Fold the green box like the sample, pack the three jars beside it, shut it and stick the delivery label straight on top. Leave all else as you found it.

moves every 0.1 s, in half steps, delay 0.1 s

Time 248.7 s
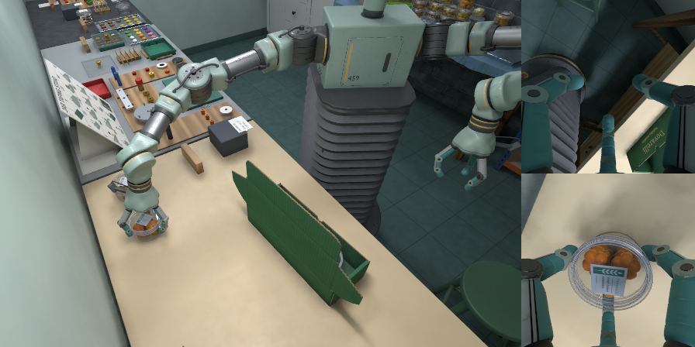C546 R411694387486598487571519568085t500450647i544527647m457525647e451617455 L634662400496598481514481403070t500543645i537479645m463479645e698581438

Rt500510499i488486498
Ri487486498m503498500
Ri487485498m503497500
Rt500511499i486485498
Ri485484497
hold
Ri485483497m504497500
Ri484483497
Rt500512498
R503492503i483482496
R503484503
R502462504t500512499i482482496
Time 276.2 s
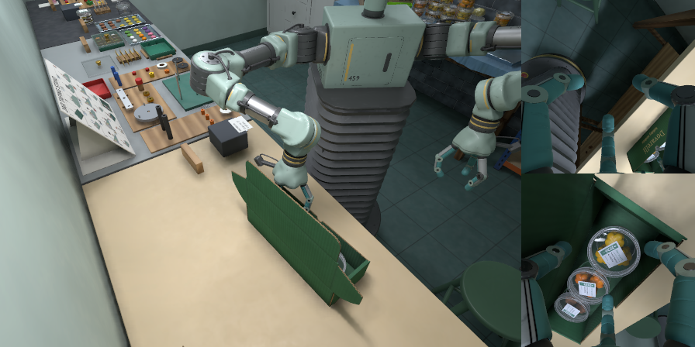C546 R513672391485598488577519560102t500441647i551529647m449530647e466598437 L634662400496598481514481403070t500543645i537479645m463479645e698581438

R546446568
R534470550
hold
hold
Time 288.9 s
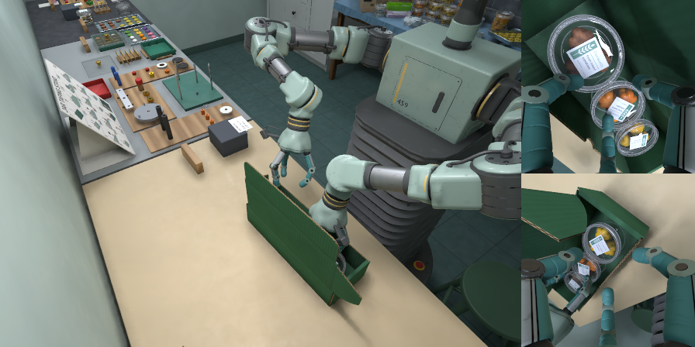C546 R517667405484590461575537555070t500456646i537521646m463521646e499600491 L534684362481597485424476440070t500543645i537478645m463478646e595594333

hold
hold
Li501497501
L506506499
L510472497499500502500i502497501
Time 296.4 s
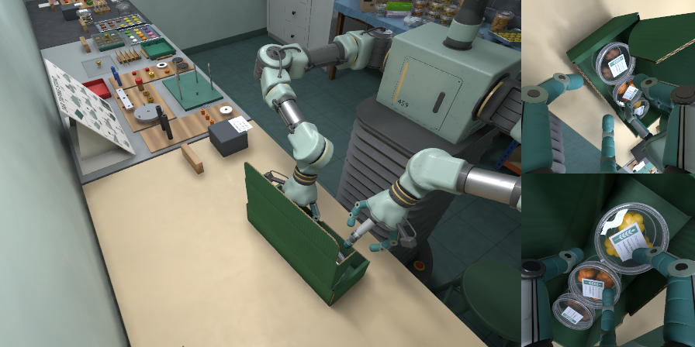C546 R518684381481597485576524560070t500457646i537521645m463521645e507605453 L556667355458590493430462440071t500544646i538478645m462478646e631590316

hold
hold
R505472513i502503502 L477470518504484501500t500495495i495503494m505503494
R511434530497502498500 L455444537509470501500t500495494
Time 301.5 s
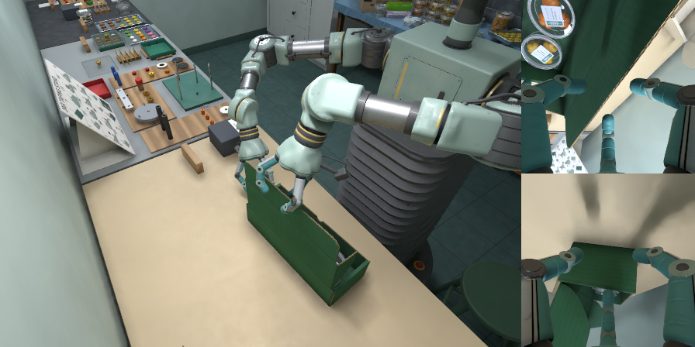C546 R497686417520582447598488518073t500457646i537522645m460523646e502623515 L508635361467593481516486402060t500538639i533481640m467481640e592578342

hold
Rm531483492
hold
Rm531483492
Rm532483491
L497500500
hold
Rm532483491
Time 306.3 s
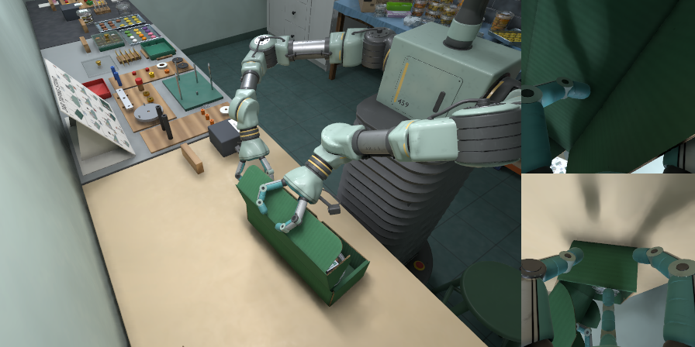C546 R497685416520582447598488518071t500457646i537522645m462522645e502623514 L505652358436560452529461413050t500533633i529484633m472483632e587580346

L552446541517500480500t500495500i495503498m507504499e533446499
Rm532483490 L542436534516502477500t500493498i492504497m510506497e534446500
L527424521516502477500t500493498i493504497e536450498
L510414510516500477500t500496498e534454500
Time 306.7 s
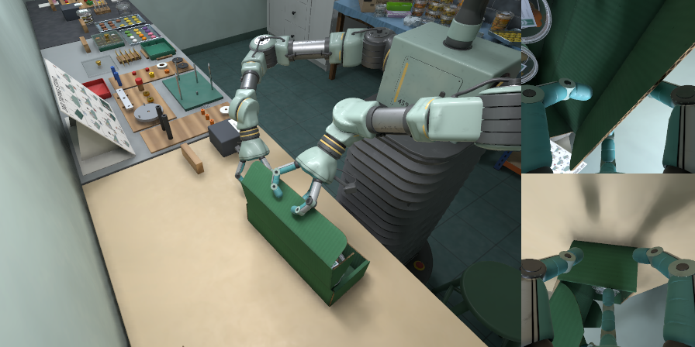C546 R497685416520582447598488518071t500457646i537522645m462522645e502623514 L514644365443570458525466409042t500530633i524486631m475485632e592571346

L492406494518500478500t500503500i505497502m495497502e528460505
L480404486517500480500t500504501
Rm532484490 L480428486
Rm532483490 L489458492
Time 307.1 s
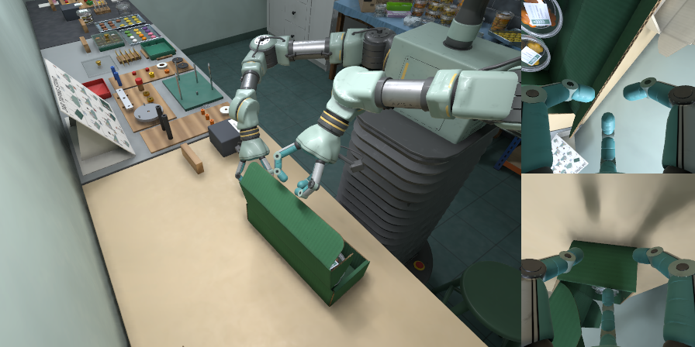C546 R497685416520582447598488518071t500457646i537522645m462522645e502623514 L514629365453581465521472406043t500530632i525485632m474485632e598563347

Rm532483491
L497494500
hold
hold
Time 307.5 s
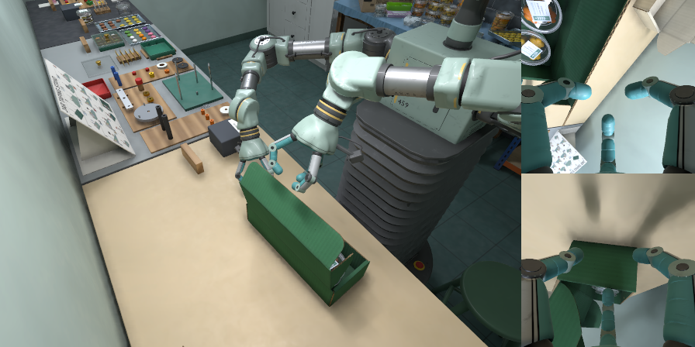C546 R497685416520582447598488518071t500457646i537522645m462522645e502623514 L513625364455583467520473406046t500531633i527485632m473484632e598562347

L475510480506500487500
L453522462513498478500
L452536464512498479500
L471542479
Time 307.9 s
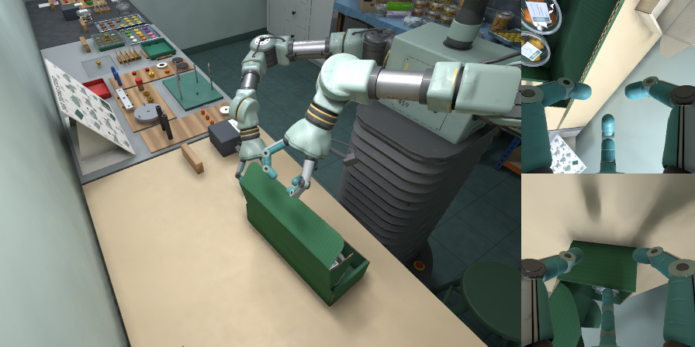C546 R497685416520582447598488518071t500457646i537522645m462522645e502623514 L508628360462588471519476405046t500531633i527485632m473484632e594566348

L497538500499500502500
L516530511493500510500
L526526518489502516500
L528528522486500517500i501500501
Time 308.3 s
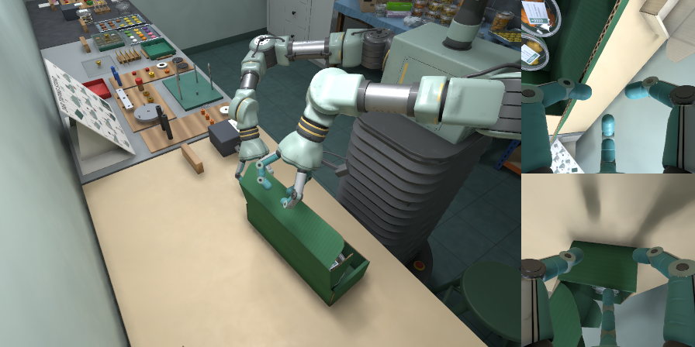C546 R497685416520582447598488518071t500457646i537522645m462522645e502623514 L508633361461587470519475405046t500531633i526485632m473484632e593569348

Rm532483490 L525532520486500517500
L522536518486500517500
L520538514489500516500i503499502
L518540513489500516500
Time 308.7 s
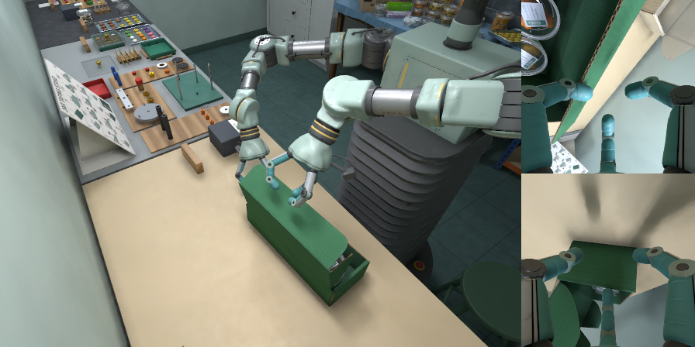C546 R497685416520582447598488518071t500457646i537522645m462522645e502623514 L512638364453580463521470407045t500531633i525486631m473484632e594568347

Rm533483490 L515544510490500515500
L511546508488500514500i504498503
L507548505489500512500i505498503
L502546501490500510500
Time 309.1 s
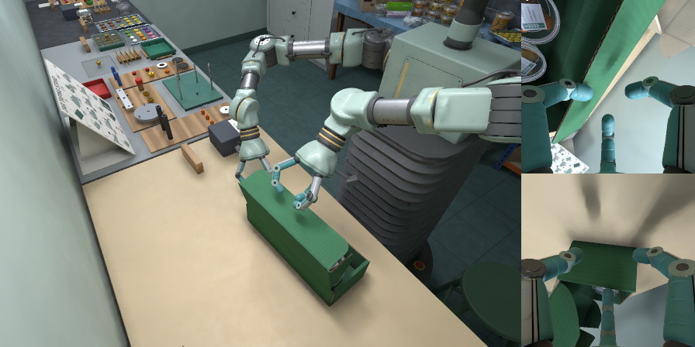C546 R497685416520582447598488518071t500457646i537522645m462522645e502623514 L515645366446573458524466409045t500531633i525485632m473484632e592571347

L500534500494500508500i505498503
hold
hold
Li504498502
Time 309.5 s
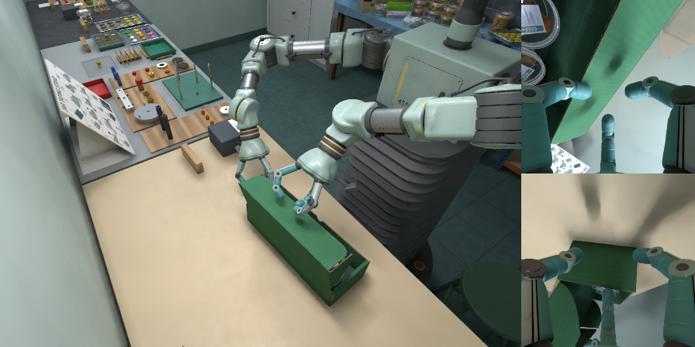C546 R497685416520582447598488518071t500457646i537522645m462522645e502623514 L515648366444570457525465410046t500531633i527485633m473484632e590573347

Rm533483489
hold
L496504495503500495500t500504505i514493511m492496510e499500502
L491504491509500487500t500513513i519490515m490494513
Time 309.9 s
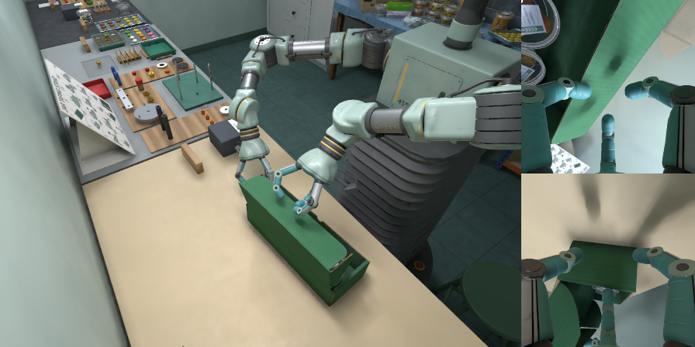C546 R497685416520582447598488518071t500457646i537522645m462522645e502623514 L515649366444570457525465410047t500531633i527484633m473484633e590573347

L486504488515500479500t500514513i519489514
L483504486518500474500i518490508m494496506
L483504486522500469500t500505503
L482502485526500467500t500501500
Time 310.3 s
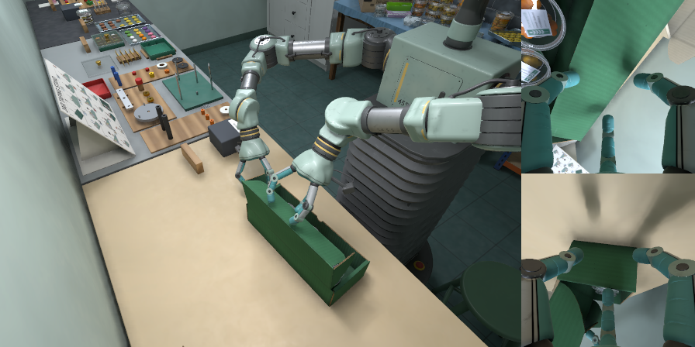C546 R497685416520582447598488518071t500457646i537522645m462522645e502623514 L513649364452579462522469407078t500545647i545474649m461478646e591573346

L480500486527500465500i505498500
L480498486530500465500i501500499
L482500487530500465500i498502499
L484502489530500465500i495504499
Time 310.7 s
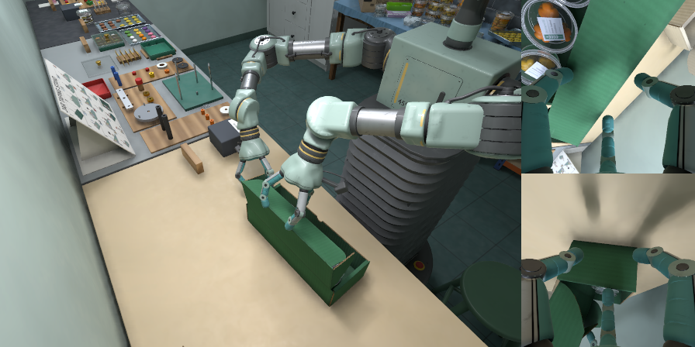C546 R497685416520582447598488518071t500457646i537522645m462522645e502623514 L511649362469592475517479404083t500546647i550471649m460477647e590576346

L486508492527502465500i494504499
L489512495526502467500i494505499
L499514502522502472500i494505499
L512518511517500480500i494504499
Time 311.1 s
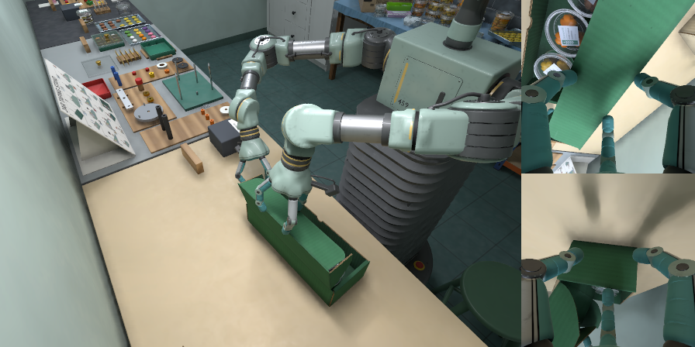C546 R497685416520582447598488518071t500457646i537522645m462522645e502623514 L510651361487599489514491401080t500546647i545474648m460477647e585581349

L525526520513500485500t500497500i497501499m505502500
L533536526512500486500t500492499i493503499m510505499
L533540526512500486500t500490499i489505499m513507498
L535538527509500487500t500492498i492504500m509505498
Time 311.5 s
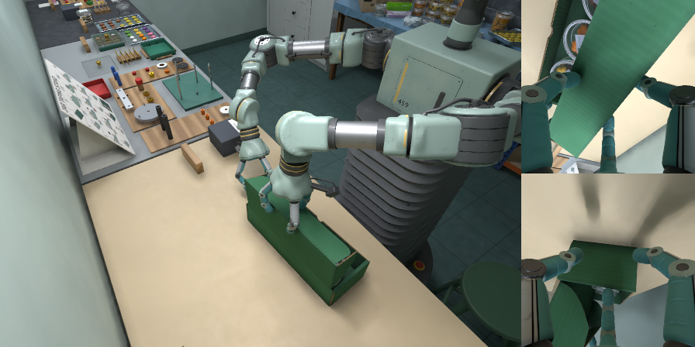C546 R497685416520582447598488518071t500457646i537522645m462522645e502623514 L514655365496600497513498401068t500540646i541477646m466482646e583584349

L532542527509500487500t500496498i495503500m505501498
L532546525508500489500t500500498i498501500m501498499
L525540520507500490500t500502499i499500500m498497500
L515528513i500499500m497496500
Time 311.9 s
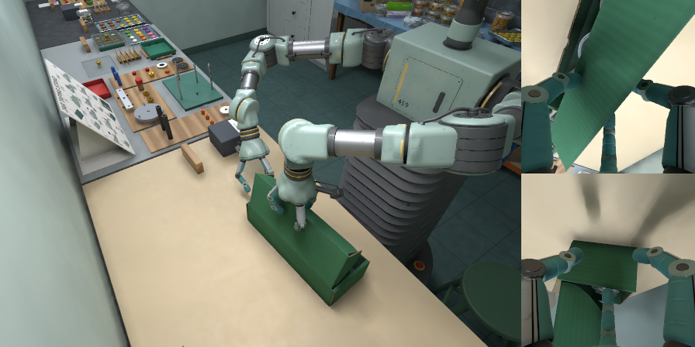C546 R497685416520582447598488518071t500457646i537522645m462522645e502623514 L519660368502600501513501401063t500537644i540477647m468484644e583586348

Rm533484490 Lt500502500
Li500501500m499497500
Lt500502500i500501500
Li499500500
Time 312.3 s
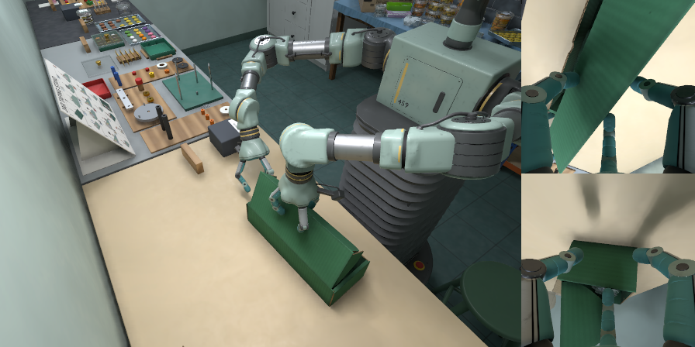C546 R497685416520582447598488518071t500457646i537522645m462522645e502623514 L520662370504600503513502401070t500540644i542476646m465482644e583588347

Li499500500m500498500
R499526509t500496500i504502501m530485493
R502514504t500492500i507504501m526487495 Li500500501
R507502497t500493501m525488496
R511488491m524489496 L500502500
R512478489m521490496 Li499500500m500498501
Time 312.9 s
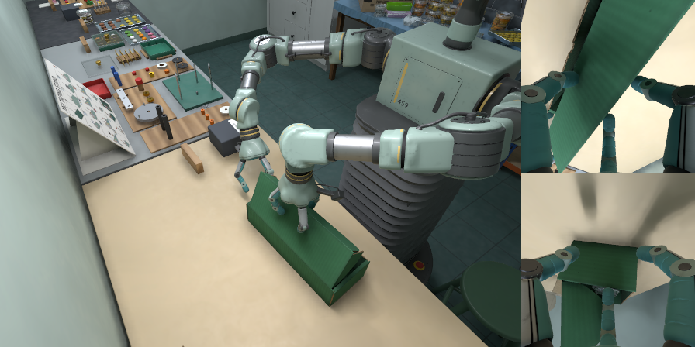C546 R498685416520583448598488517078t500450647i543525646m465521646e502622514 L520663370504600503513502401072t500541644i544475647m465481644e583588347

R510476492m516492497
R506474499m510496498e495476489 Lt500505503i495502500m495496503
R504470501m487506503 Lm495496503
R501470506m478511503 Li493502500m496497502
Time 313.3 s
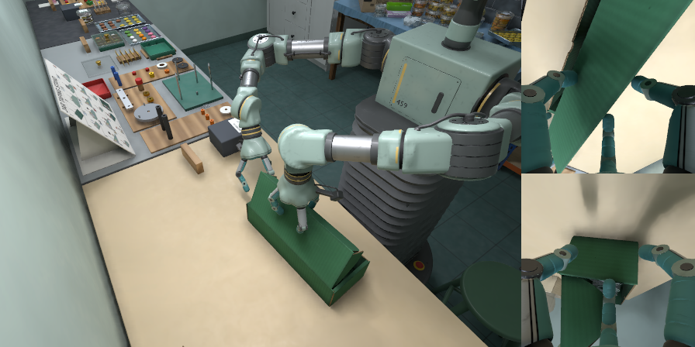C546 R499682415518585450598489517068t500449647i544526646m481513644e501619513 L520663370505600503513502401076t500544645i544476646m462478646e583588347

R491474520m478511502 Li494502500m499499500
R477478540m486507500 Li494502500
R468480556m490505500 Li494502500
R462478568m496502500 L503502500499500502500
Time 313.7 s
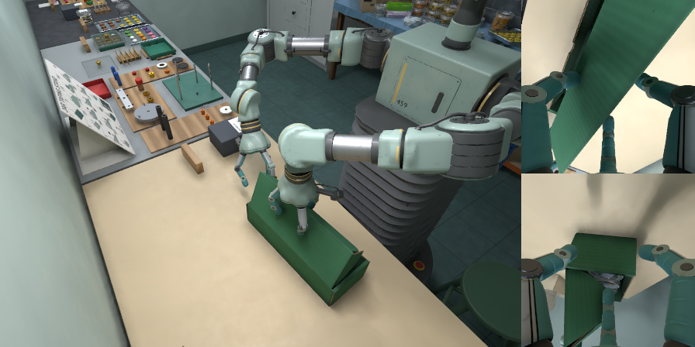C546 R497678417518585450598489517083t500449647i544526646m459524647e502617515 L520663370505600503513502401077t500546647i541477646m459477647e583588347

R459470579 L511508505492500511500m501500500
R456464591 L519514511484500523500i495501501
R454458597 L525520517477500533500
R455458595 L528524520473500535500m502499500
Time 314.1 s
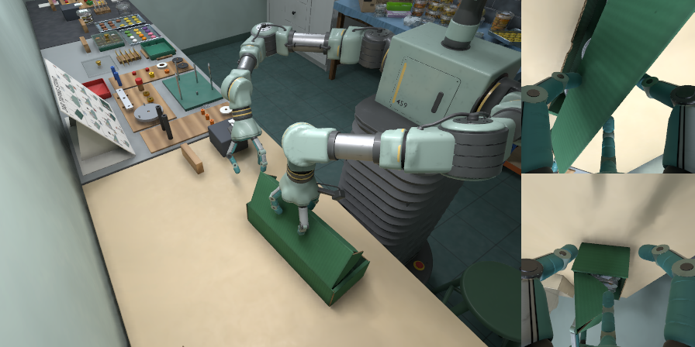C546 R489674431518585450598489517086t500449647i544526646m456526647e506614527 L521664370498600498513498401076t500546647i539478646m459477647e586586345

R469468569 L528526520472500537500
R482482539 L526530518472500537500i497500500
L525532517474500538500
L523532516474500538500i498499500m503499499e491494513
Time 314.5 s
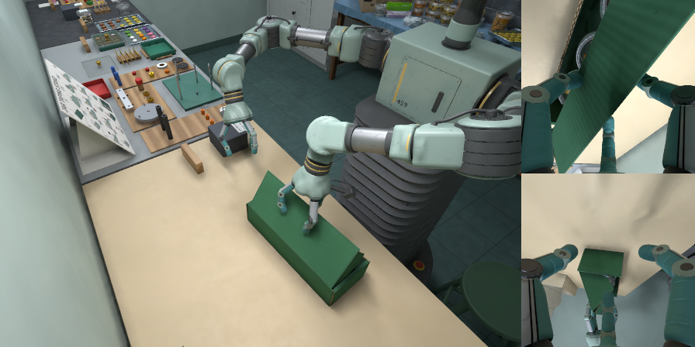C546 R484669442518585450598489517086t500449647i544526646m456526647e508613532 L524667373481597484515486402076t500546647i538478647m459477647e588584343

L521534515474500538500
L520534514475500536500
L515524510482500526500m503500500e480518515
Li498500500
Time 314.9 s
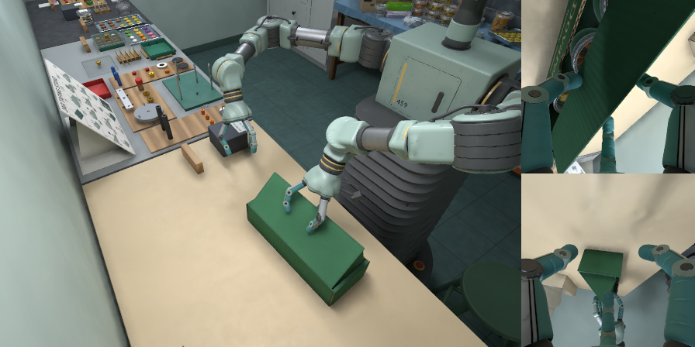C546 R484669442518585450598489517086t500449647i544526646m456526647e508613533 L527671375463588470518476405076t500546647i539477647m459477646e587583346

Lt500501499
L503504500i498499500m504500500
hold
Li498499500
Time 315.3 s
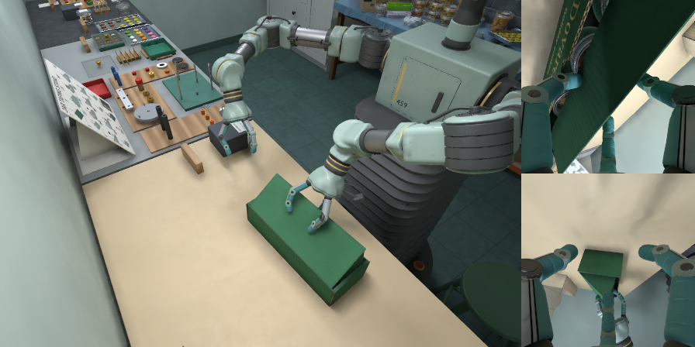C546 R484669442518585450598489517086t500449647i544526646m456526647e508613533 L527673375457584467520473406077t500547646i540477647m459477646e585584346

Lt500499501m504500501
L501502498502500497500
L503500500510500485500
L503500500518500474500t500499500
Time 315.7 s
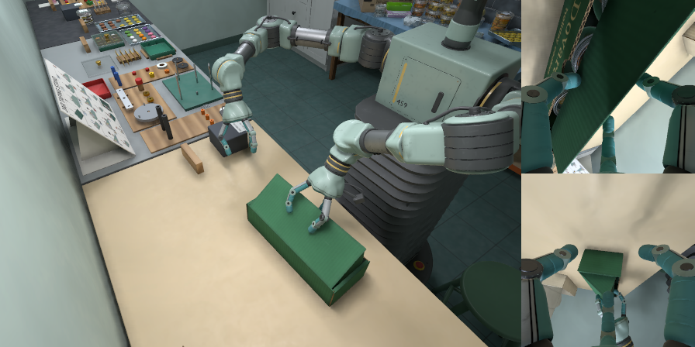C546 R484669442518585450598489517086t500449647i544526646m456526647e508613533 L527673376457584467520473406077t500547647i540477646m459477647e585584346

L503498500526500467500i497501500m505499500
L503498500528500463500i495502500
L501498498530500460500t500498500
L503498500530500460500i494504500m507497500
